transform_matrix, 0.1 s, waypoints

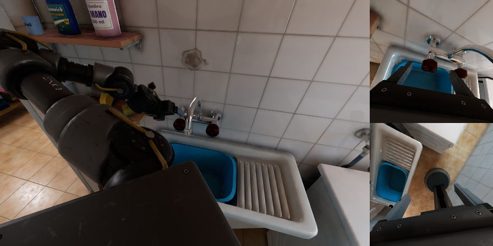R 384 40 1307, 0 0 -100, 0 -100 0, 110. L 244 630 1073, 59 37 -72, 74 -61 29, 92. Camera 82 80 1493, 29 72 -63, 93 -38 0
right matrix: 1.000 0.002 0.000 0.384 0.002 -1.000 0.000 0.040 0.000 0.000 -1.000 1.307; gripper: 0.110
left matrix: 0.329 0.737 0.590 0.244 0.702 -0.609 0.370 0.630 0.632 0.293 -0.717 1.073; gripper: 0.092

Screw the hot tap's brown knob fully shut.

done
